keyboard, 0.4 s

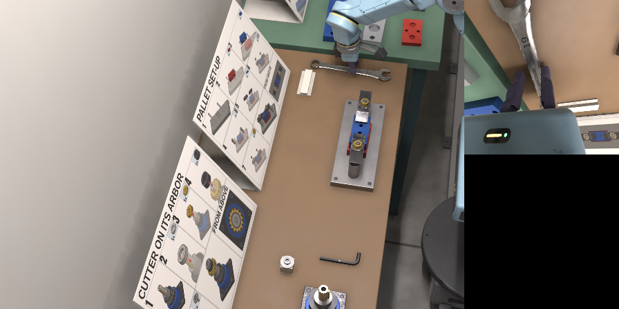R 232 1590 1438, 17 98 -5, -27 0 -96, 27. Base. Camera 1617, -6 81 59, 100 7 0

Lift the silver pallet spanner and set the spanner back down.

> d8 r69 s4 z39
